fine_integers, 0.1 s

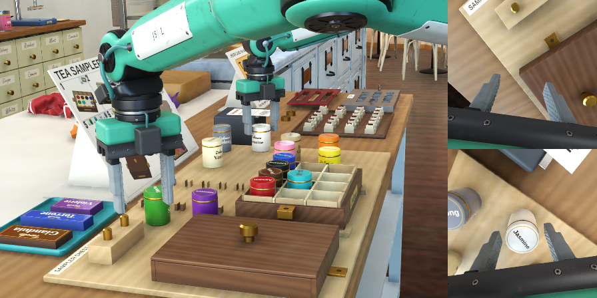R 662 -370 66, 0 0 -100, -71 -71 0, 61. L 641 349 130, 0 -1 -100, -70 -71 1, 63. Base. Camera 231 1196 451, 31 -92 -26, -95 -31 -3
66234,-36987,6619,-29012,12007,16,6144,64091,34861,12970,28988,-11897,56,6279,0,0,0

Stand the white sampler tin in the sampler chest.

66242,-37003,6639,-29002,12009,-7,3544,64092,34845,12972,28986,-11896,55,6280,-19,1,0
